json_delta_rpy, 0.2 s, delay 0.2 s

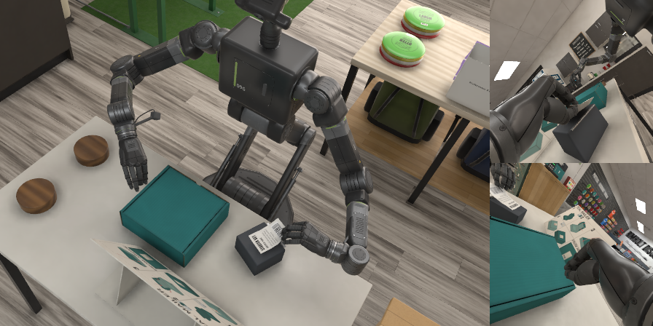R 515 -104 169, 23 33 -91, 52 75 40, 0, tips 14 39 124, 21 49 125, 4 50 125, -12 86 121, -27 86 109. L 366 346 115, 15 -80 -57, -11 56 -82, 0, tips 15 -39 123, 21 -50 125, 4 -52 125, -12 -47 121, -28 -49 109. Base. Camera 1132 542 1378, -56 -28 -78, -55 83 10

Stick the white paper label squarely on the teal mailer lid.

{"left": {"position": {"x": 5.6, "y": -21.2, "z": 22.2}, "rotation": {"roll": -0.1, "pitch": 0.1, "yaw": 0.6}, "thumb": {"thumb_x": 0.8, "thumb_y": -3.5, "thumb_z": -0.9}, "index": {"index_x": -0.5, "index_y": 2.5, "index_z": -1.6}, "middle": {"middle_x": 0.8, "middle_y": 2.2, "middle_z": -0.8}}}
